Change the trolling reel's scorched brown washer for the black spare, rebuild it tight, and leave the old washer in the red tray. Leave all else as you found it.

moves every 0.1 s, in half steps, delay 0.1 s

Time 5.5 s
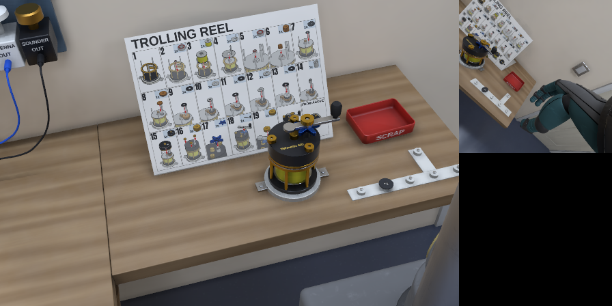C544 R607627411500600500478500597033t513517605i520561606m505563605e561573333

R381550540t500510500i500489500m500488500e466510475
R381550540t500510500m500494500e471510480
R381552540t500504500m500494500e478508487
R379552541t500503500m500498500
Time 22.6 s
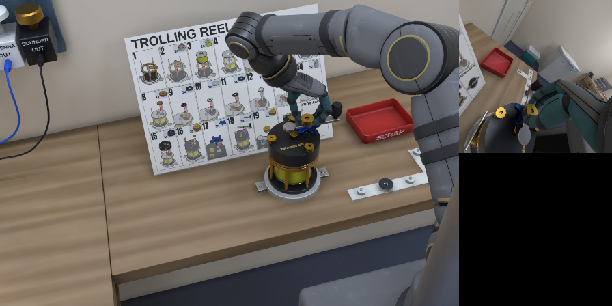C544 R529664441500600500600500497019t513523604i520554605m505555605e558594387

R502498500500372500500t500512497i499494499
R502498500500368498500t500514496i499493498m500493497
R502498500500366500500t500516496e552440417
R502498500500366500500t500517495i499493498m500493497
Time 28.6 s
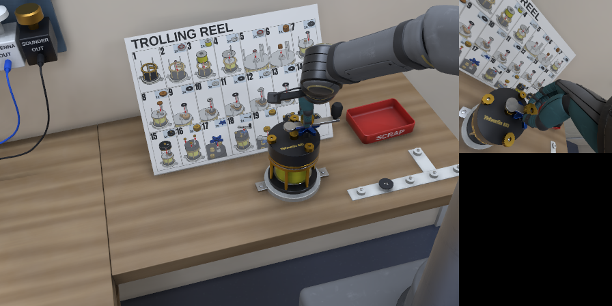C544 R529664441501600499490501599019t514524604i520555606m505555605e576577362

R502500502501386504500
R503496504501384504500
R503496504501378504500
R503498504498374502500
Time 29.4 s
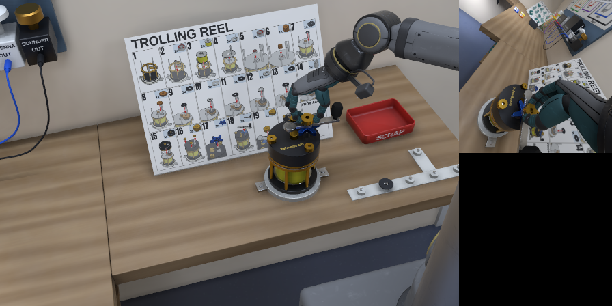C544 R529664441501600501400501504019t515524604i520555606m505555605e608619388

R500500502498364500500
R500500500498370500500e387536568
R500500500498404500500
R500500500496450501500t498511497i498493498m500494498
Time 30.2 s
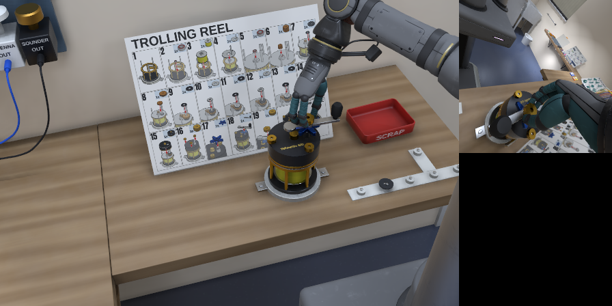C544 R529664441501600502418501443022t514522604i521556605m506557605e599624396

R502498500498644502500t501498500i500502500m500502500
R502500498499644504500t501496500i500504500m500504500
R500500498499642504500i500504500
R500502498499640504500t499498500i500503500e457336405
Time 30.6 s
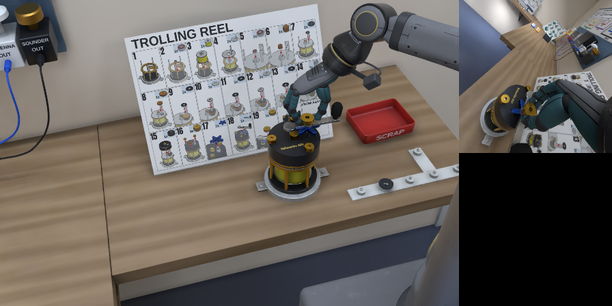C544 R529664441502600501402502521028t514520604i521560606m506560605e610609382

R500502498499636504500t499499500
R500506498499632504500i499500500
R502504500498630502500t499499500
R502498502500634502500e320416432
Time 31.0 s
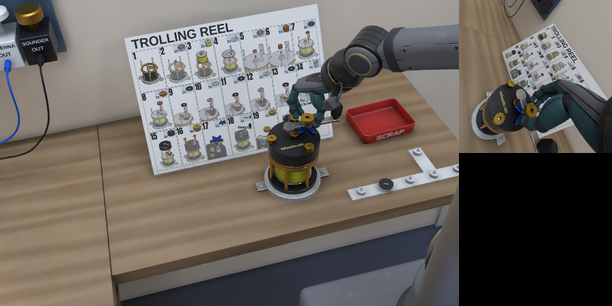C544 R529665440501600499445502584031t514518604i520562606m506561605e587581366

R501490506504640501500
R501488506506644501500
R501490506506646499500
R503494504504646497500e459544587
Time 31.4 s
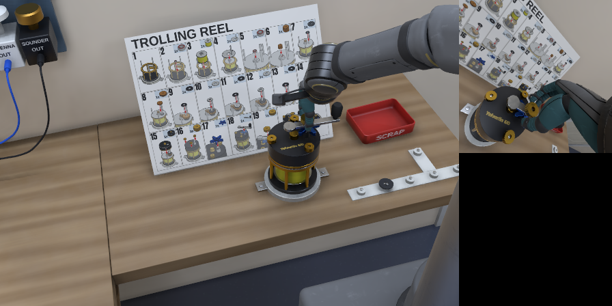C544 R529664441499600499522501598031t513518604i520561605m506561605e570578366

R502498502500644498500
R502502500500644498500
R500502500498644498500t500506500i500494500m500494500
R500502498497644496500t500511500i500489500m500489500e444582583
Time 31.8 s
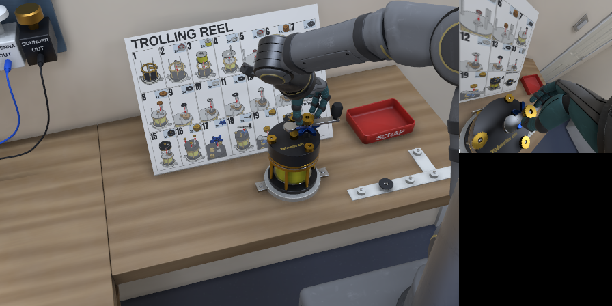C544 R529664441498600501587501549031t513518604i520561606m506561605e562587381

R500502498497618496500t500504499i500498499m500498499
R502502498497574496500t500508498i500497499m499497498
Rt501513496i499497498m499494496
Ri499495498
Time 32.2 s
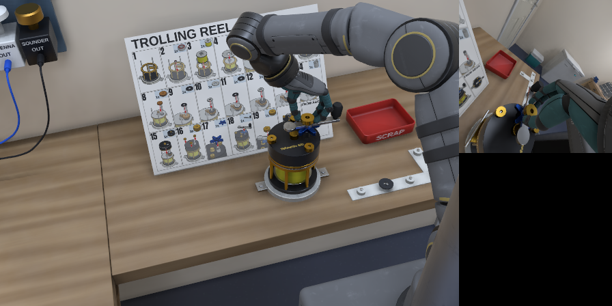C544 R528664441500600500599500489021t513523604i520556605m505557605e557596389

Rt502513496i499494498m500493498
Ri499494499
R502500500500492500500
R502500500500456500500
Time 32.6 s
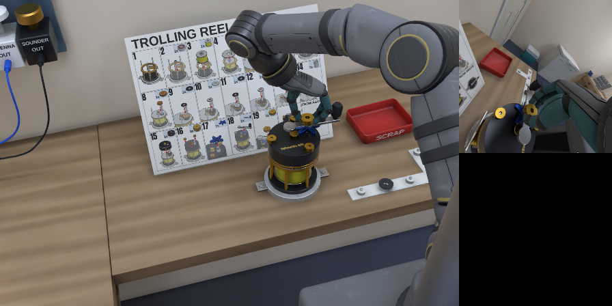C544 R528664441500600500599500487020t513524604i520555605m505556605e556596389

R502500500500416500500
R502500500500384500500e544436443
R502498500500372500500
R502498502500368500500
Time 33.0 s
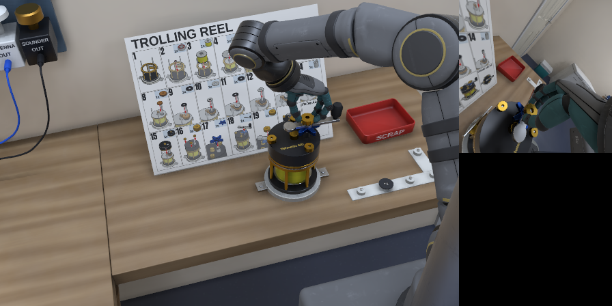C544 R528664441500600500597500525019t514524604i520555605m505555605e560590384

R502498502500366500500t499513496
R502500500500366500500e547448410
R502500500500368500500
R502500500500370500500
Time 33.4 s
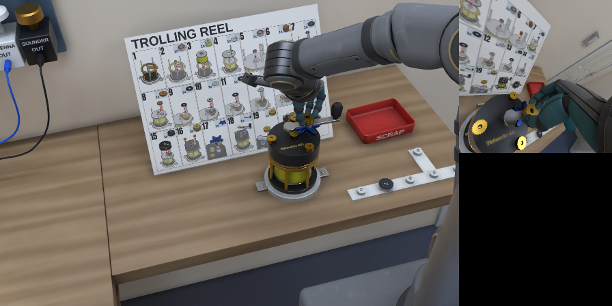C544 R528664441500600500543500590019t514523604i520555605m505555605e570578367

R502500500498374500500e548486458
R502502502498380500500
R502502502500386502500e633544539
R503498504501386504500
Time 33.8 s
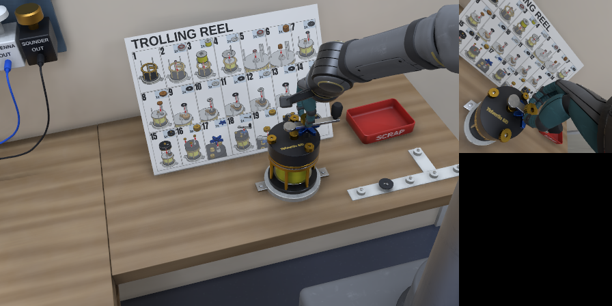C544 R528664440502600499471502596019t514524603i520556605m505556605e581578363

R503496504501384504500t499511497
R503496506501378504500
R503498506499372504500
R503498504498368502500
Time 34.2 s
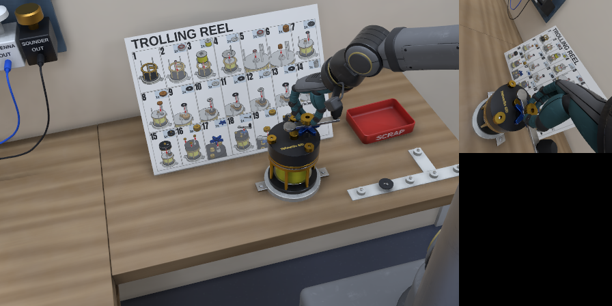C544 R529664440502600501417501556019t513524604i520555605m505556605e609603378

R501498504496366503500
R501500504496366503500
R500500502496366501500e420576585
R500500502498366500500
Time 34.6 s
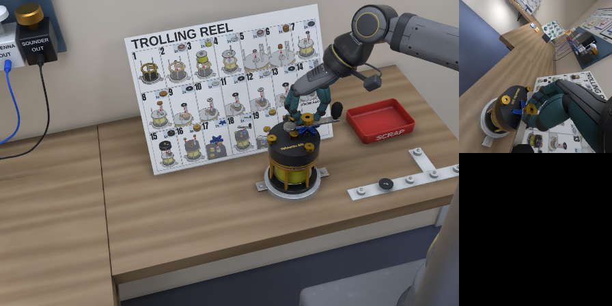C544 R529664441501600501400501492019t514524604i520555605m505556605e608619389

R500500502498372500500
R500500500496408501500
R500500500496456501500t498509498i499495499m500495499
R500500500498528498500t499503499i500498499m500498499e523502490
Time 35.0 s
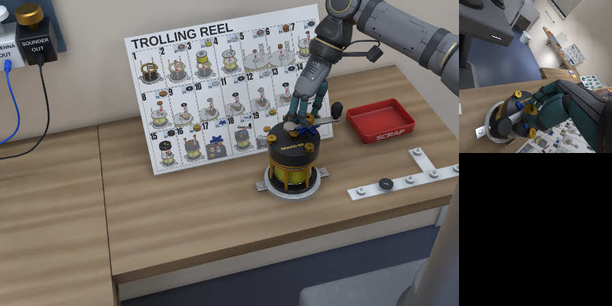C544 R529664441500600501433500426019t514524604i520556605m505556605e590626400

R500500500498586498500t500499500i500501500m500501500
R500498500498624500500t500499500i500502500
R502498500498640502500t501498500i500502500m500502500e606456423
R502498500498644502500t501498500i500502500m500503500
